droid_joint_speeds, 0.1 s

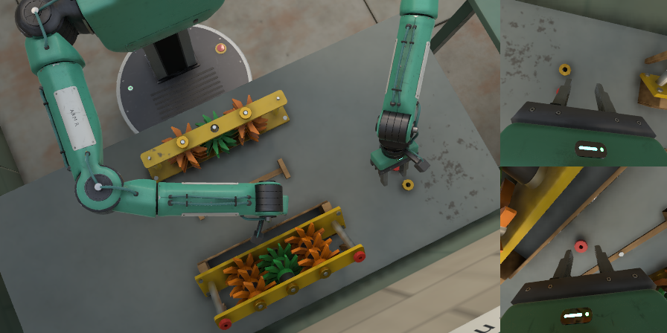R joints 87 8 -99 74 90 -80 -84, 638 37 48, 0 0 -100, -50 -86 -1, 44. L joints 102 55 -116 93 74 -51 -133, 714 383 94, 49 1 -87, 2 -100 -1, 47. Torso joints 627. Base. Camera 712 -60 1367, -14 8 -99, 43 90 1

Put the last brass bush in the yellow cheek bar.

[0.03, 0.01, 0.02, 0.01, 0.02, -0.03, 0.00, 0.60, -0.14, -0.07, -0.02, -0.50, 0.33, 0.22, -0.59, 0.57, -0.023, 0.000, 0.000, 0.00]
